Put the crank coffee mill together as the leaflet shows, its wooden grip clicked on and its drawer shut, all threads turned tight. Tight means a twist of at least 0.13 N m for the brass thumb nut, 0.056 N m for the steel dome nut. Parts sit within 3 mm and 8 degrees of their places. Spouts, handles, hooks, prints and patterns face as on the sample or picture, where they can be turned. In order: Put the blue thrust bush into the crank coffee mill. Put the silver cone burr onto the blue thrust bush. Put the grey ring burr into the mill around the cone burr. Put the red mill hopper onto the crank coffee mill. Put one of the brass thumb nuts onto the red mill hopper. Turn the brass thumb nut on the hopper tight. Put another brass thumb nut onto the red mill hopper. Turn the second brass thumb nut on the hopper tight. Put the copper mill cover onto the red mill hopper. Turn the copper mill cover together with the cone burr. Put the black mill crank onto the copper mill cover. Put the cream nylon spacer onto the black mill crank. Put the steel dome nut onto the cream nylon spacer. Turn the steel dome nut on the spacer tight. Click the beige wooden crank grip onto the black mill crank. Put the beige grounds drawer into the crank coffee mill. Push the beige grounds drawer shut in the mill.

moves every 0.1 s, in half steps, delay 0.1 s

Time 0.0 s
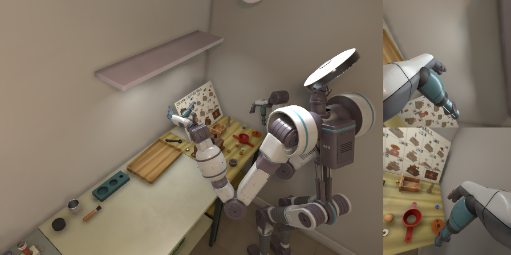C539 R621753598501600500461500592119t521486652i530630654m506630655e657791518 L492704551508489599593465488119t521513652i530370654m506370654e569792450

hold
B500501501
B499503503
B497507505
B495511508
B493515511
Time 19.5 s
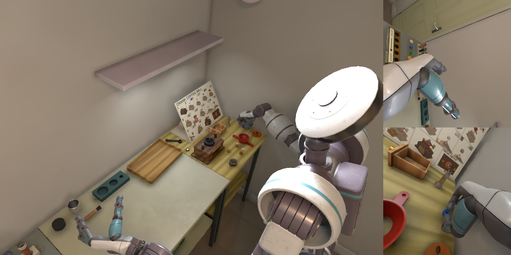C539 R608792623505599510434496575006t525538633i527574636m509554581e683757503 L430685368460489591587464534119t521514652i530370654m506370654e547773322

R444440441522488511500i501496498m500501499e507528451
R435434432520488509500t500505498i501495498e501526457
R432436430518488506500i501495497e497522466
R429436430514490505500t501506497i501494497
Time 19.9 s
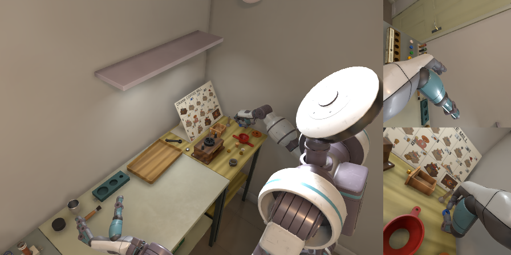C539 R596779612498597526429480567007t525538634i527574636m509555579e683763494 L430685368460489591587464534119t521514652i530370654m506370654e547773322

R428438432510490503500m500500499
R428438432508490503500
R428440432504490501500t500507497
R426442431501490498500
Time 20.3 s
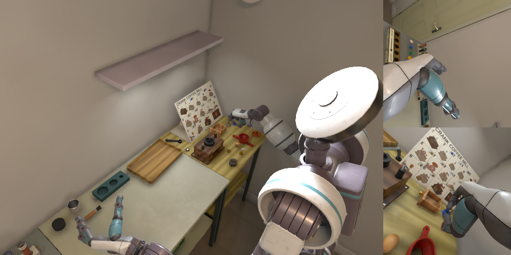C539 R581766598494594533425474560007t525538634i527574636m509555579e679765492 L430685368460489591587464534119t521514652i530370654m506370654e547773322

R426444431500490497500e456502518
R425446430496490495500e448500525
R422448430492490494500e441496532
R420450429489488492500e435490540
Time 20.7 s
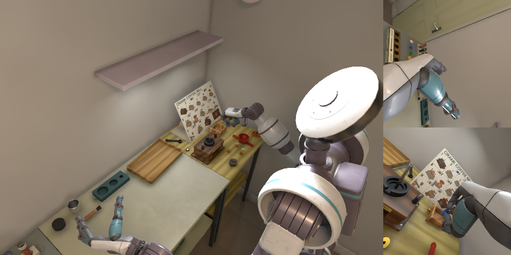C539 R566755584494595532420477555007t525538634i527574636m509555579e669765497 L430685368460489591587464534119t521514652i530370654m506370654e547773322

R420456429486488492500e427488541
R420462429483488490500e417486541
R421472432479488488500
R430486440478488489500
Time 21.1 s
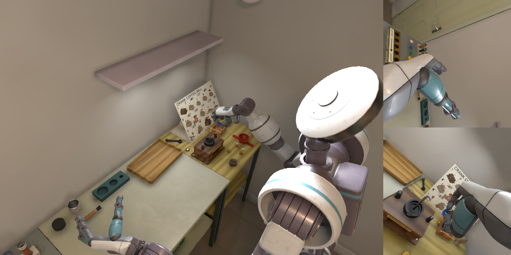C539 R550746568498598522415487551007t525538634i527574636m509555579e653762505 L430685368460489591587464534119t521514652i530370654m506370654e548773322

R441502451478490489500
R460510467483492493500
R477508481491496496500
R491506491494498498500
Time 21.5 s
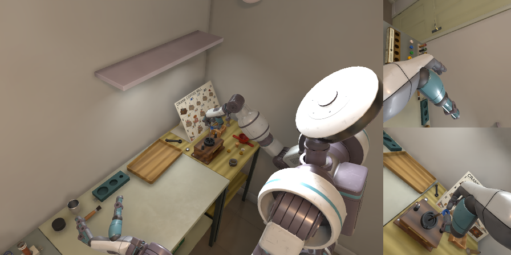C539 R539747559504599510411499546007t525538634i527574636m509555579e643761508 L430685368460489591587464534119t521514652i530370654m506370654e548773322

hold
hold
hold
hold
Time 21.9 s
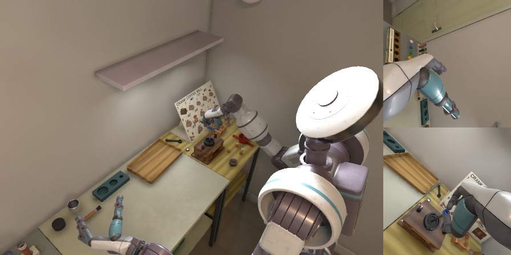C539 R539747558504600508411500546007t525538634i527574636m509555579e642761508 L430685368460489591587464534119t521514652i530370654m506370654e548773322

R500506503
R498512506499500502500
R498518506
R500522503
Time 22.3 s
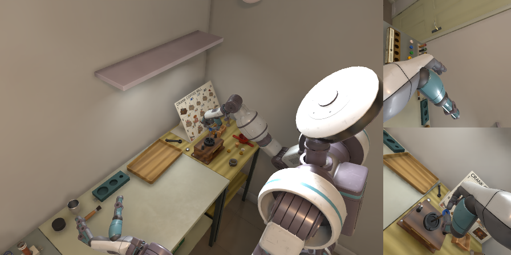C539 R538749559504600507411500546007t525538634i527574636m509555579e643761507 L430685368460489591587464534119t521514652i530370654m506370654e548773322

R500532500
R500544500
R500556500t501505498i500496498
R500566500t501503499i500497499m500500501
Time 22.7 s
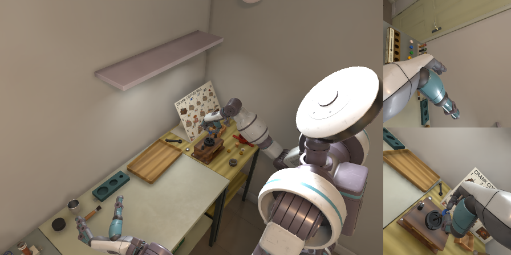C539 R538757559504600507411500546007t524538634i527574636m509555579e646763504 L430685368460489591587464534119t521514652i530370654m506370654e548773322

R500568500m500500503
R500562500m500500504e516520467
R500546500e510516473
R498530499e507510483
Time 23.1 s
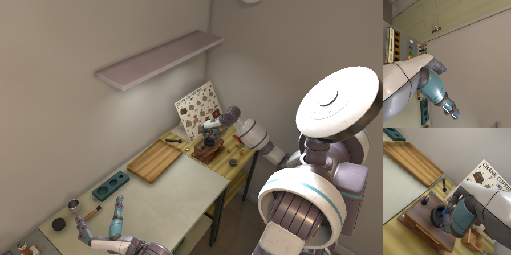C539 R539770559504600507411500545007t525537634i527573636m509555582e649767498 L430685368460489591587464534119t521514652i530370654m506370654e548773322

R500514500e506502495
hold
R500500500t501504498m500499501
hold
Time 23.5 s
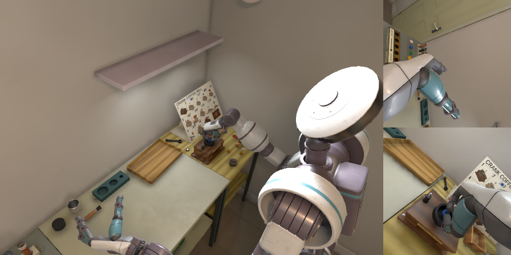C539 R539772559504600507411500545007t525537634i527573636m509555583e650767497 L430685368460489591587464534119t521514652i530370654m506370654e548773322

hold
hold
R498498499
hold
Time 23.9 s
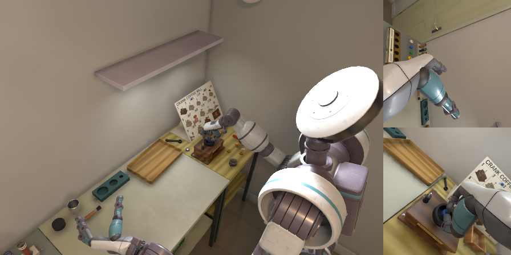C539 R539772559504600507411500546006t525537633i527573636m509554583e650767497 L430685368460489591587464534119t521514652i530370654m506370654e548773322

hold
Ri501497498m500501499
hold
hold
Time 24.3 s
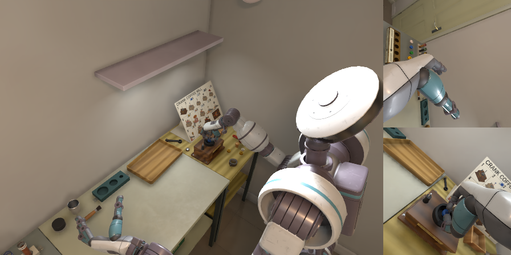C539 R538772559504600507411500545007t525537633i527573636m509555583e650767497 L430685368460489591587464534119t521514652i530370654m506370654e548773322

Rt500502499i500498499
Rt499500500i499500500m500499501
Rt500499500i500501500
hold
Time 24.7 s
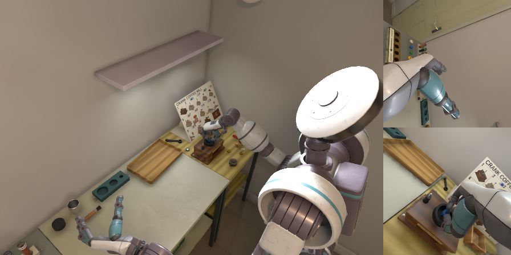C539 R538772559504600507411500545007t524537634i527574636m509555583e650767497 L430685368460489591587464534119t521514652i530370654m506370654e548773322

Rt501498500i500502500
Rt500498500
Rt500495500i499505500
Rt500493500i499510500m500500503
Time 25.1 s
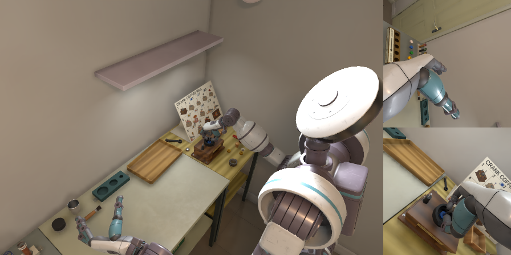C539 R538772559504600507411500545010t525535633i527576636m509554583e650767497 L430685368460489591587464534119t521514652i530370654m506370654e548773322

Rt500495500m500501506
Rt499499500m500500508
Rm500500506
hold
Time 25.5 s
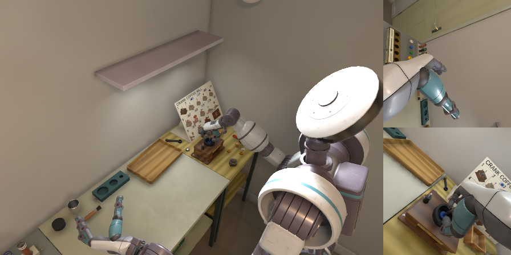C539 R538772559504600507411500546019t524530633i526585636m509554590e650767497 L430685368460489591587464534119t521514652i530370654m506370654e548773322

R500496500t500501500m500500502
R500488500502502501500
R504474505502506504500
R509464511503510510500
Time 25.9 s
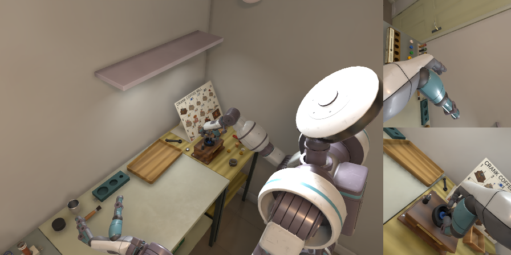C539 R538770559503600508411499546018t524532633i526585636m509554593e650767498 L430685368460489591587464534119t521514652i530370654m506370654e548773322

R521460529504516515500
R534466549507522522500
R548474571505524523500
R558486585504526525500
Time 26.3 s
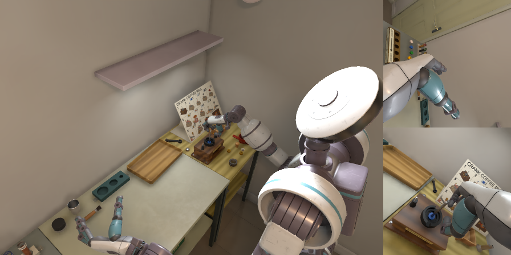C539 R544762569491599512420485558018t524532633i526585636m509554593e654768495 L430685368460489591587464534119t521514652i530370654m506370654e548773322

R561494594501526523500
R559502596497524522500
R558504598495522521500e508502496
R561512597493522517500e502500501
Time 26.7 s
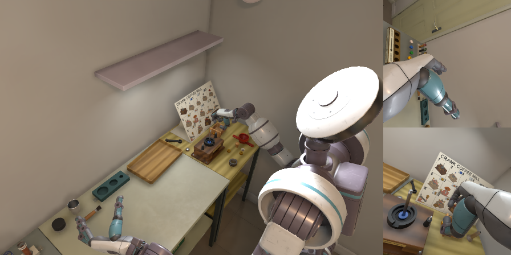C539 R556761588477596513434475571018t524532633i526585636m509554593e658769493 L430685368460489591587464534119t521514652i530370654m506370654e548773322

R561516597488524514500
R558516598485524511500
R558520598480522511500
R557522596479522509500
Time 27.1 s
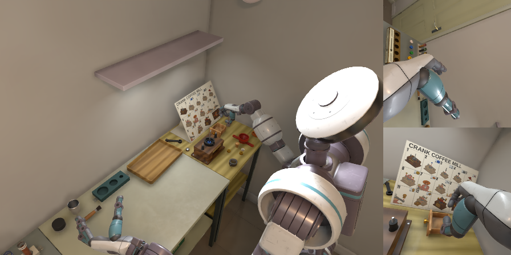C539 R567764605470595507447477582018t524532633i526585636m509554593e657768496 L430685368460489591587464534119t521514652i530370654m506370654e547773322

R556526594478524507500
R552528589475526504500
R544528576476522503500
R533524560480520501500
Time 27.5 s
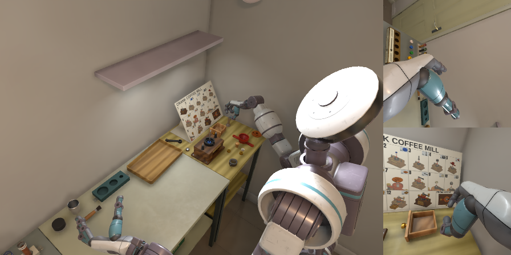C539 R579770625465593494464492593018t524532633i526585636m509554593e654761507 L430685368460489591587464534119t521514652i530370654m506370654e547773322

R521522539484514498500
R513514524491510499500
R508506513497506498500
hold
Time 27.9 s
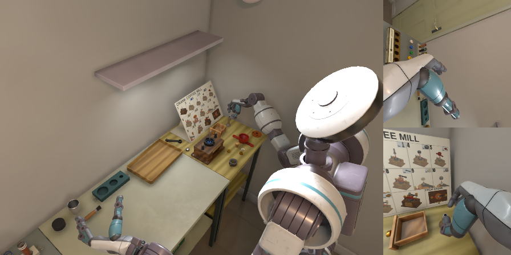C539 R582773631464593489471500596018t524532633i526585636m509554593e652758511 L430685368460489591587464534119t521514652i530370654m506370654e547773322

hold
R498502499500500500500
R500502500
R500500500
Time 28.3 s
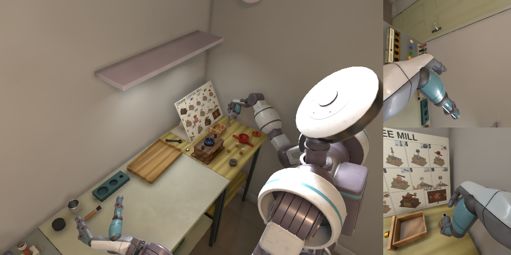C539 R582773631465593489472500596018t524532633i526585636m509554593e652758512 L430685368460489591587464534119t521514652i530370654m506370654e547773322

Re492502497
hold
hold
hold
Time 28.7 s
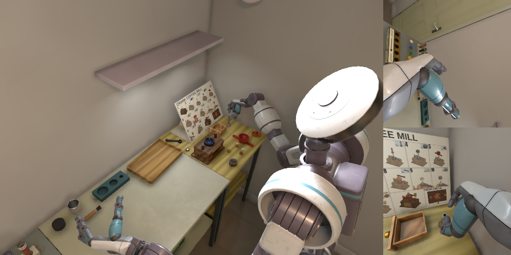C539 R582773631464593489472500596018t524532633i526585636m509554593e651758511 L430685368460489591587464534119t521514652i530370654m506370654e547773322

R497506500
R494514498
R490526497
R487536498
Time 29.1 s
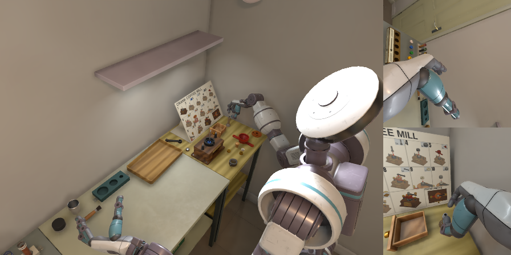C539 R581776631465593489472500596018t524532633i526585636m509554593e650759511 L430685368460489591587464534119t521514652i530370654m506370654e548773322

R491542499
R497544498
R500544500
R500542500
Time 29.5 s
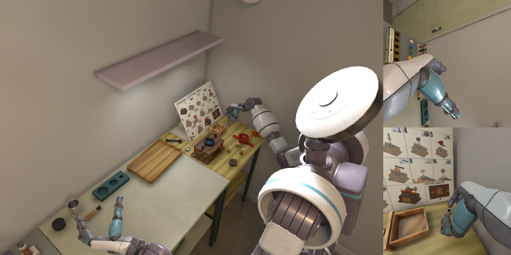C539 R580785631465593489471500596018t524532633i526585636m509554593e649760509 L430685368460489591587464534119t521514652i530370654m506370654e548773322

R500532500
R500522500
R500510500
hold
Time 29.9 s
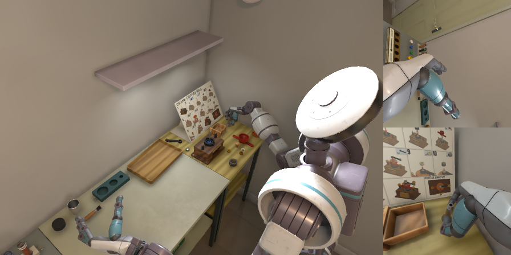C539 R580790631465593489471500596018t524532633i526585636m509554593e649761508 L430685368460489591587464534119t521514652i530370654m506370654e547773322

hold
hold
Rt500503500i500496500
Rt500504500i500494500
Rt500504500
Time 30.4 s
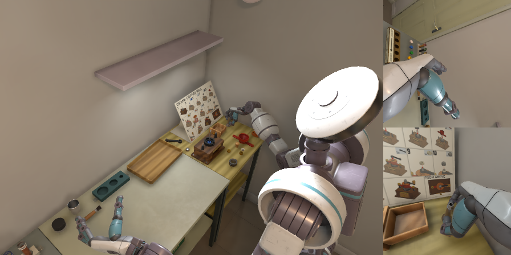C539 R580790631465593489472500596014t524534633i526582636m509554593e649761507 L430685368460489591587464534119t521514652i530370654m506370654e548773322

Rt500503500i501494500
Ri501494500
Rt500502500i501494500
Rt500502500i501494500
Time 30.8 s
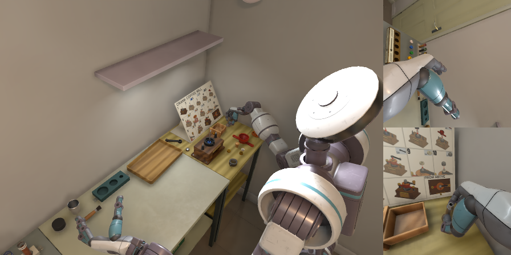C539 R580790631465593489472500596008t524537634i527576636m509554593e649761507 L430685368460489591587464534119t521514652i530370654m506370654e548773322

Rt500503500i501494500
Rt500498500i500497500
Rt500501499i500498498m500500499
Rt500505497i500496496m500500496
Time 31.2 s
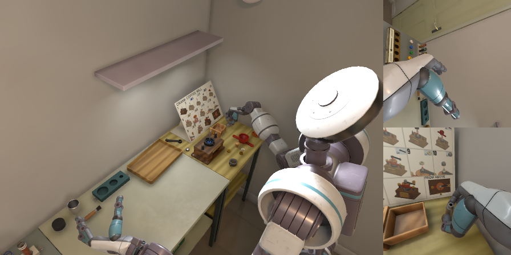C539 R580790631465593489472500596006t524537634i527571636m509554593e649761507 L430685368460489591587464534119t521514652i530370654m506370654e548773322

Rt501508497i501494496
Ri501495497m500500496
Rt501507498i501493498m500500496
Rm500500496
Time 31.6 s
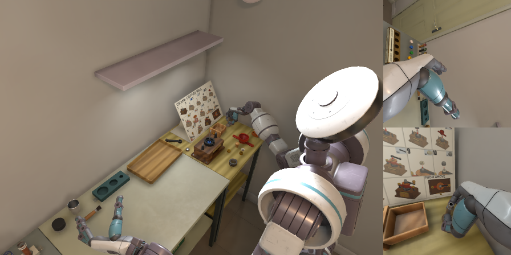C539 R580790631465593489472500596004t524539633i527571635m509554588e649761507 L430685368460489591587464534119t521514652i530370654m506370654e548773322

Ri501493497m500500496
Rm500500496
R500496500
R500486500t501507497m500500496
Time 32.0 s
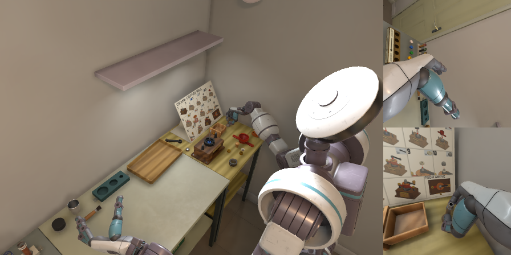C539 R580790631465593489472500596004t524539633i527570636m509555583e649761507 L430685368460489591587464534119t521514652i530370654m506370654e548773322

R496468495
R490446486500498500500
R483428468m500501498
R473418449500496500500
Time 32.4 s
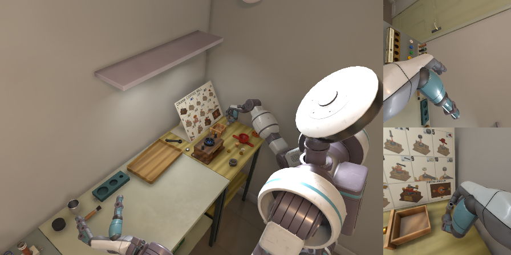C539 R578780628465593489471500596004t524539633i527571636m509555580e650761508 L430685368460489591587464534119t521514652i530370654m506370654e547773322

R463420432500496500500
R457424423500496500500
R453428418497496500500e481514479
R451430416497496500500
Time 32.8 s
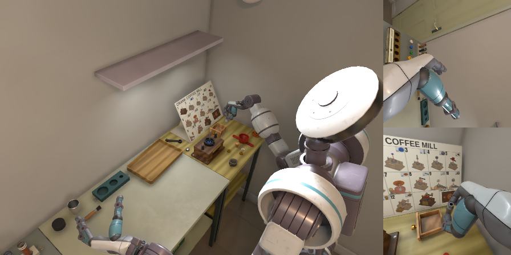C539 R570765613465593489469499595004t524539633i527571636m509556579e648764503 L430685368460489591587464534119t521514652i530370654m506370654e548773322

R449434413498496499500
R450438411498494499500
R449440410
R449442410499496502500
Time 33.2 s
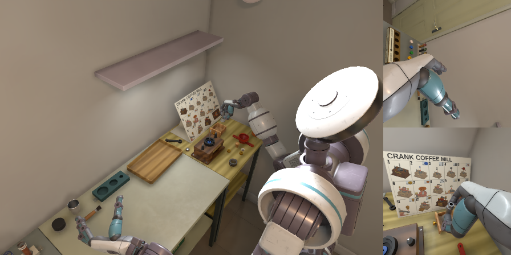C539 R560752595466593488467499594004t524539633i527571636m509556579e644766500 L430685368460489591587464534119t521514652i530370654m506370654e548773322

R445446407499496502500
R447450406498494499500
R445456405
R445464405498496499500
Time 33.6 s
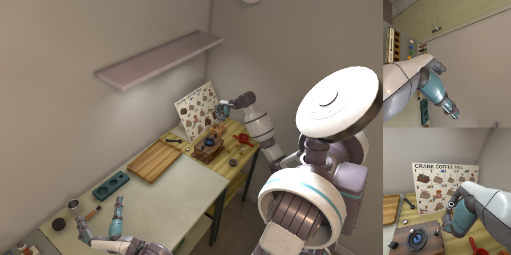C539 R549742576466593488464499593004t524539633i527571636m509556579e637767496 L430685368460489591587464534119t521514652i530370654m506370654e548773322

R449474410497496500500
R455488422497494500500e468510470
R467498442e477510474
R479504463
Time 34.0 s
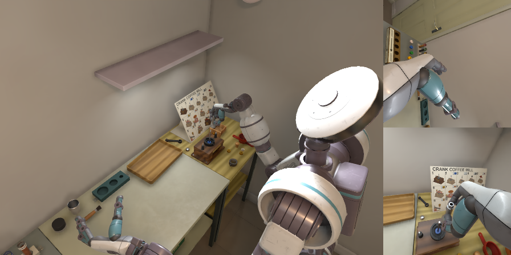C539 R540739560466593486462500592004t524539633i527571636m509556579e631769491 L430685368460489591587464534119t521514652i530370654m506370654e548773322

R489504480
hold
hold
hold
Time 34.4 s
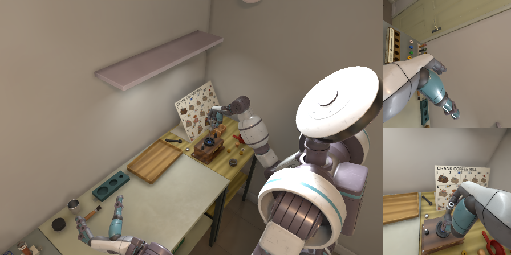C539 R538740558466593486462500592004t524539633i527571636m509556579e630770490 L430685368460489591587464534119t521514652i530370654m506370654e548773322

hold
hold
R502504501502502501500
R502508501502504504500
R502512501502506504500
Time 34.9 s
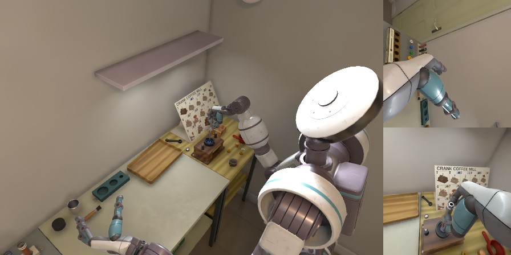C539 R538741558466593486463500593004t524539633i527571636m509556579e631770489 L430685368460489591587464534119t521514652i530370654m506370654e548773322

R502510501502506504500
hold
hold
R500498500502500501500
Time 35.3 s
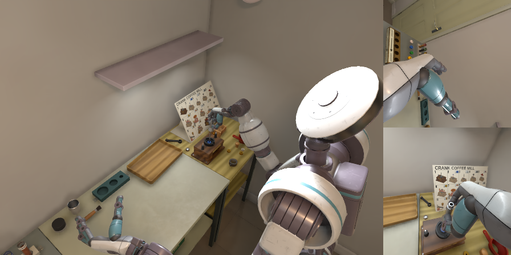C539 R538742558463592489465498594004t524539633i527571636m509556579e632772486 L430685368460489591587464534119t521514652i530370654m506370654e548773322

hold
hold
hold
R500502500
R500506500
